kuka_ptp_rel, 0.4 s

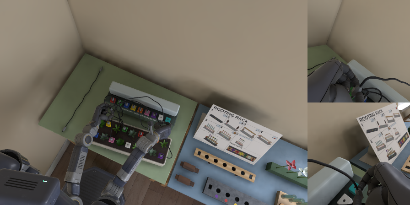R joints -19 19 28 95 -20 -57 71, 611 -266 171, 64 30 -70, 42 -91 -1, 3, tips 18 33 107, 18 57 109, 7 45 63, -11 43 55, -22 42 51. L joints -97 56 102 108 -18 -25 35, 537 13 243, 69 -59 -42, -65 -76 0, 2, tips 18 -35 106, 18 -58 107, 6 -45 63, -10 -43 56, -22 -42 50. Torso joints 626. Base. Camera 200 -272 1477, 36 7 -93, 40 -91 8

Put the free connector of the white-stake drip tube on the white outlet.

R: PTP_REL {A1 -0.12, A2 0.21, A3 -0.08, A4 -0.69, A5 -0.42, A6 0.73, A7 0.48}
R: GRIP(0.0)
L: PTP_REL {A1 0.12, A2 -0.09, A3 -0.03, A4 -0.17, A5 0.07, A6 0.05, A7 0.00}
L: GRIP(0.0)
